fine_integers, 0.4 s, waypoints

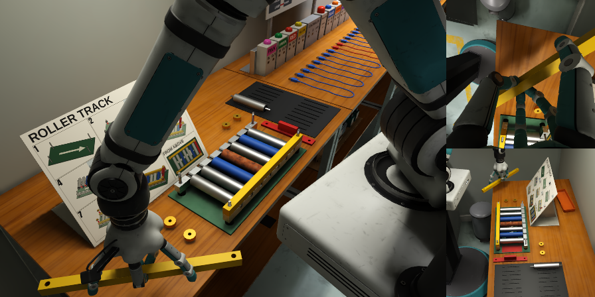R 323 396 92, 0 1 -100, 85 -53 -1, 15, tips 0 -17 146, 89 -29 145, 9 12 146, -9 12 145, -89 -29 145. Base. Camera -41 501 662, 60 -50 -63, -65 -76 -1
32273,39596,9151,-27357,-15143,-48,1504,0,-1687,14568,8894,-2903,14475,858,1199,14600,-870,1216,14526,-8918,-2923,14497,0,0,0

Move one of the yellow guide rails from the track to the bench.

32257,39823,2744,-27326,-15139,-42,1734,0,1714,11772,8963,-2896,14486,458,-1801,12700,-570,-1484,12826,-9013,-2914,14506,48,81,9
